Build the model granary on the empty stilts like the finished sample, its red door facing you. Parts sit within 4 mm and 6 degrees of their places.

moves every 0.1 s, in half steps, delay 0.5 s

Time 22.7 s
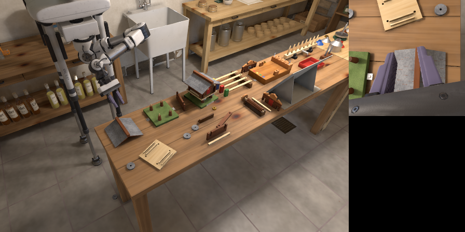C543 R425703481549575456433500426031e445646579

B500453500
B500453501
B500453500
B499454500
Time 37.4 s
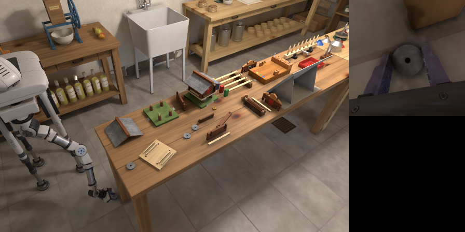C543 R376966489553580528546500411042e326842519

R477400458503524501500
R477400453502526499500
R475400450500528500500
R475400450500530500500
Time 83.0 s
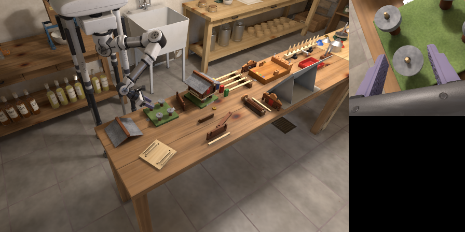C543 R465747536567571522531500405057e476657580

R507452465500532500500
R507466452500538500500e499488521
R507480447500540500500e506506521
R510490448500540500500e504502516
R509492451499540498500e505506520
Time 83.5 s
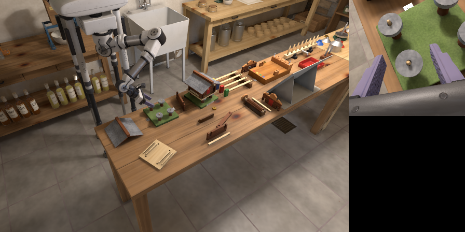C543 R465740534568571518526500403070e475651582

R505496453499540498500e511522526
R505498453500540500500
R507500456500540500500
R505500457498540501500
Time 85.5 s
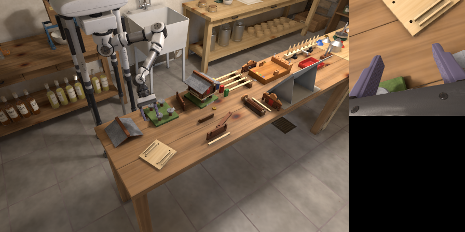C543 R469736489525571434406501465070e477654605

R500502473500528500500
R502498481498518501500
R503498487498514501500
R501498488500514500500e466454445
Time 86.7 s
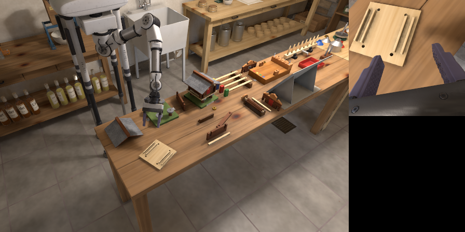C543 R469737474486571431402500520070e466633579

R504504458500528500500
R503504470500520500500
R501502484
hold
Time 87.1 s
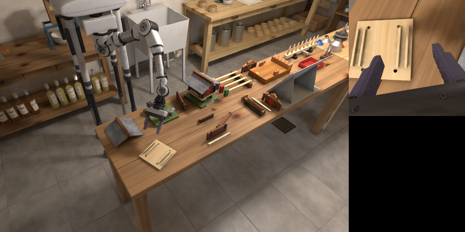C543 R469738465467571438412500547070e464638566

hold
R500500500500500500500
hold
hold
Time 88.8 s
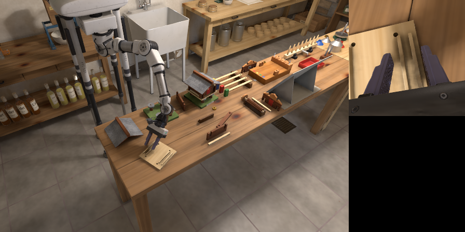C543 R466756453458571443420500560041e465658552

R500500500
hold
hold
hold
hold
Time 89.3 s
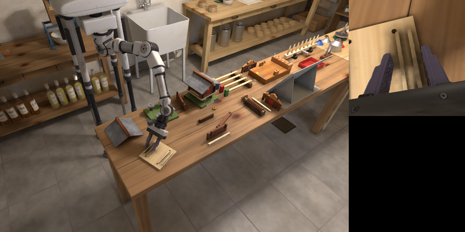C543 R466758454458571443420500559041e465659552

hold
R500478500500498500500
R502454504500494500500
R506430521499484498500e503432541
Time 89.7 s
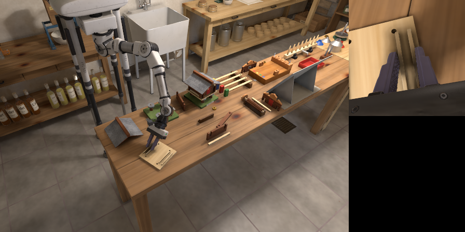C543 R466758454458571443420500559024e465659552

R510424542500474500500
R513434563500466500500
R514452573500464500500
R517472579500464500500
R516482577498464501500
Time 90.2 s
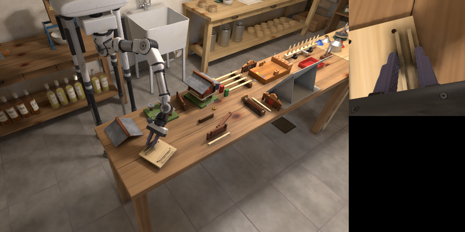C543 R467750455462571441416500555024e465651556

R515488575498462501500
R516492572500462500500
R516496572500462500500
R516498572500464500500
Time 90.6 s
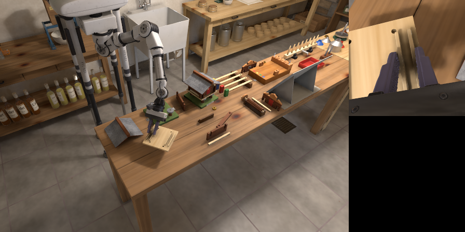C543 R471739472480571432404500528024e465635573

R517498574500464500500e521544615
R515498575500462500500e519564620
R515498580500462500500e513578625
R516496581500462500500e502584617
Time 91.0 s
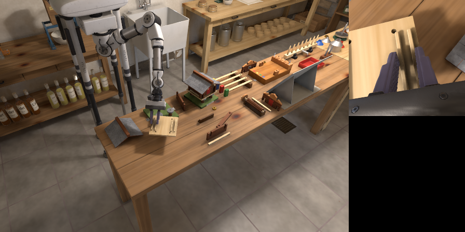C543 R474737485498571430400500504024e469634593

R519496587500464500500e489572613
R518498589500466500500e477550594
R514498582500470500500e473526576
R511498571500476500500e472512561
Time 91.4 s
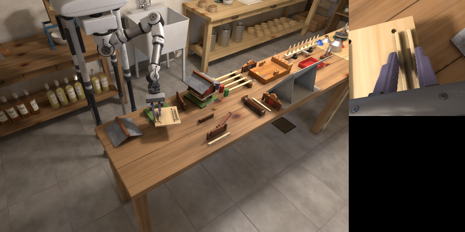C543 R477736504519571432404500473024e473646617

R509498554500484500500e476502546
R508500538500490500500
R504500521
R501500506
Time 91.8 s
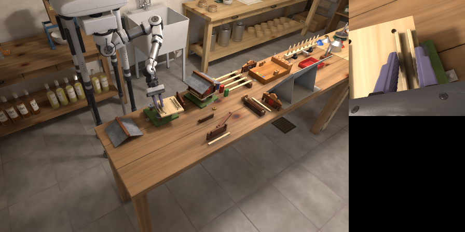C543 R481736522534571439413500451024e469657638

hold
hold
R490500494
R481502489
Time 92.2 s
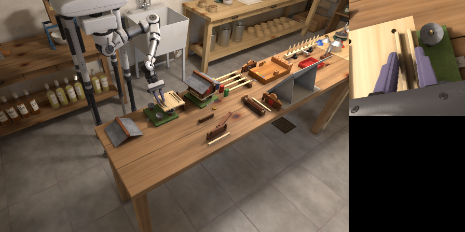C543 R482736529538571441416499445024e465657646

R471504483
R467504478e517520476
R465504475499500498500e520520472
R465506475
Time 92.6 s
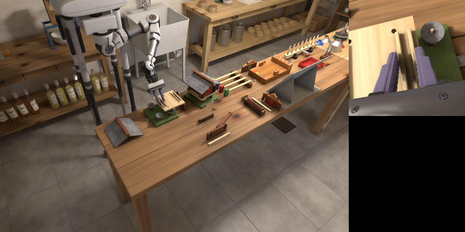C543 R481736528538571441416499445024e465658645

R470506479
R474504484
R480506487501502497500
R487508491
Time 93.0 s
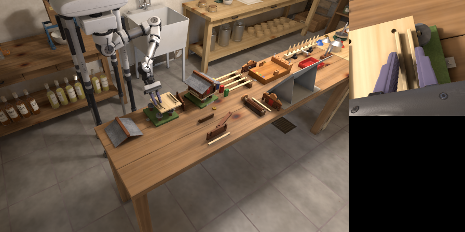C543 R475737524538571441416499445024e468662641

R494510496500500500500
R500508500
R501510502
R500512500e503504496
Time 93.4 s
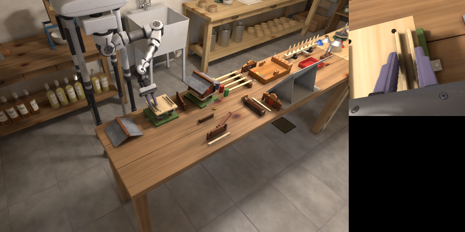C543 R469738520538571441416500446024e472666636

R500512500
R500508500
hold
hold
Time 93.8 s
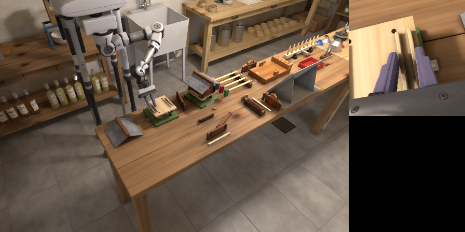C543 R469741520538571440416500446024e472669636

hold
R500502500500500500514
hold
hold
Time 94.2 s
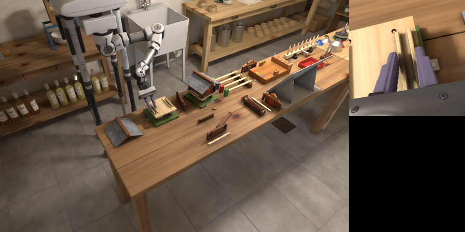C543 R469742520538571440416500446024e472670635

hold
hold
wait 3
R503478496500500500522
R510458497
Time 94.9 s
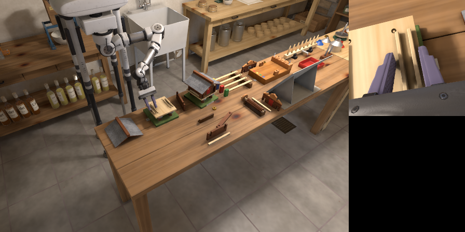C543 R469742520538571440416500446038e472670635

R534452519502498499500e479438526
R557462543504498498500e463428543
R576476563505496497500e454436556
R582488571507496496500e453470563
R582496575510496497500e455478558
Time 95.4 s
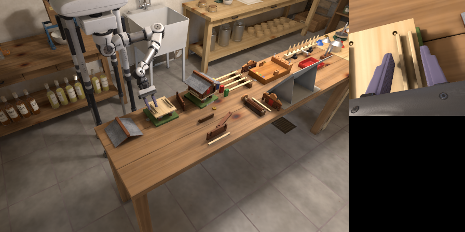C543 R470738519538571440416500446038e472666636

R583500577510496497500e458486550
R581500574507496496500e461490544
R574500568507496496500e468498538
R563500560505496497500e473502531
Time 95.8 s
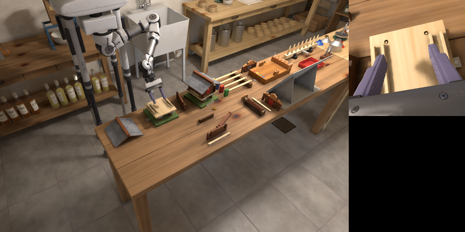C543 R484732531541572444417504444060e463655647

R554500549504498498500e479498521
R540502536502498499500e487488509
R528500524e492486502
R515500513e496494502
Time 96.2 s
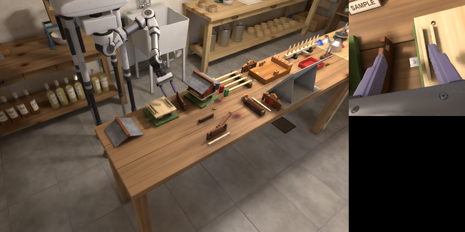C543 R500732546544574450419509442060e455652656

hold
hold
hold
R504516491500500500490
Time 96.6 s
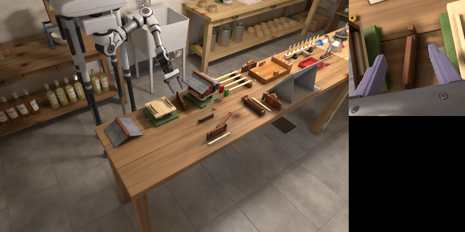C543 R509732555545575452420510441060e452651659

R509534487
R513550485
R510556488500498500500
R504556491e518556496
R500552496
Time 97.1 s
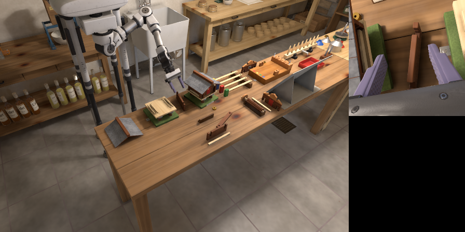C543 R510733555545575452420510441060e453652659

R500542500
R501530502
R500516500
hold
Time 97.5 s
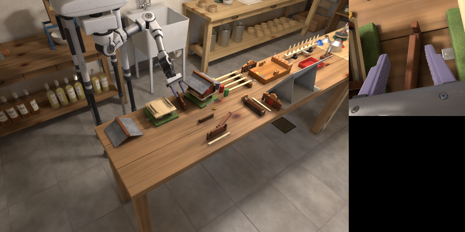C543 R512743552545575452420510441050e458664658

hold
R500500500500500500460
R500500500500500500460
R500500500500500500460
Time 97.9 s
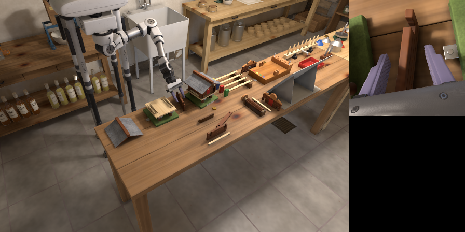C543 R513751552546575452420510440050e458670658

hold
R500500500500500500460
R500500500500500500468
hold
R500500500
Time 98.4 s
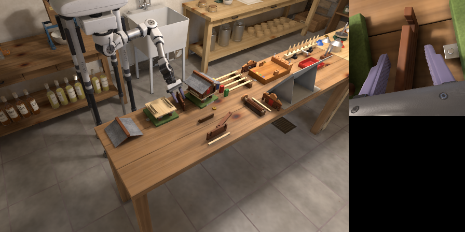C543 R512751552546575452420510440046e458671658

hold
hold
hold
hold
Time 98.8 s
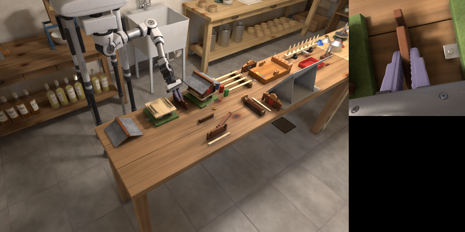C543 R512751552546575452420510440011e458671658

R499482498
R496460496
R482442487497502504500e497444490
R469434473496504506500e496436488
R455430460495506507500e497440486
R448434454493508508500e496446484
R446440453495508507500
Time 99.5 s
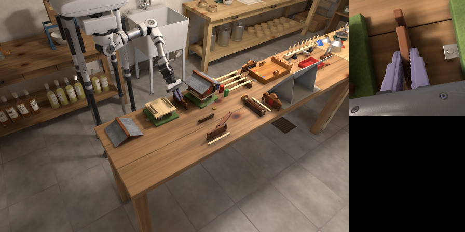C543 R512749551546575452420510440011e458668658

R449450456496506506500
R455464460
R461482466
R473502478498500501500
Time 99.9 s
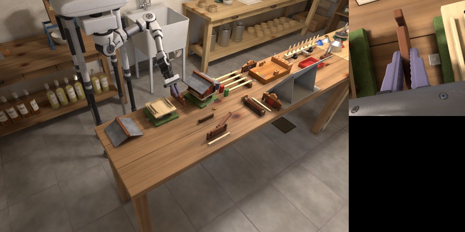C543 R505735545541575448418505443011e457655655

R488516490e510516493
R496516497
R499506498
hold
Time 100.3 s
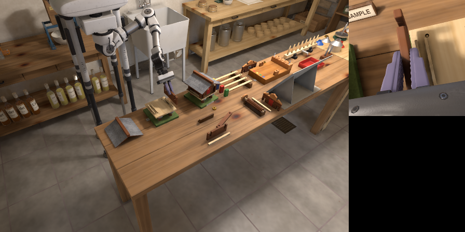C543 R495726536537575445416501445011e459651651

hold
hold
hold
hold
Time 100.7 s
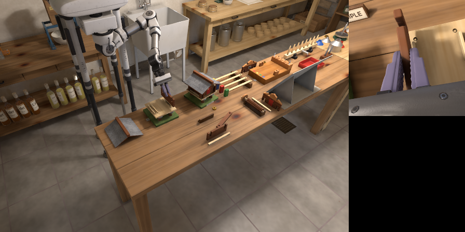C543 R492728534536575445416500445011e460653651

R501500502
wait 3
R500506500
R500512500499500498500
R500514500
R498512501
R500512500
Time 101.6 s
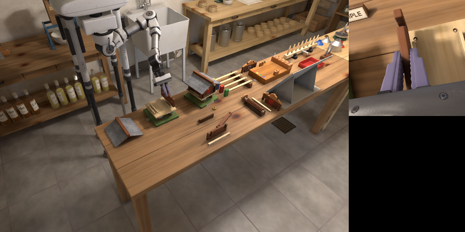C543 R492728534536575445416500445011e460653651

R500512500
R500510500
R501508502
hold
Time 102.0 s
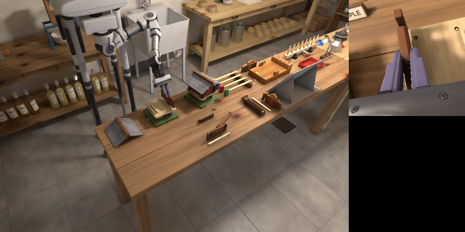C543 R492731534537575445416501445011e461656651

R500502500
hold
hold
R500500500500500500514
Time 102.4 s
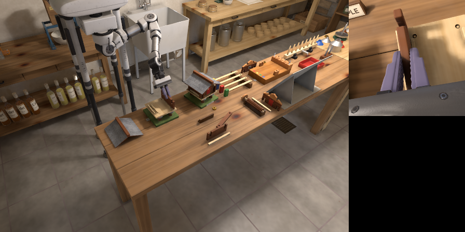C543 R492733534537575444416501445011e461659651

hold
hold
hold
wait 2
R500478500500500500535
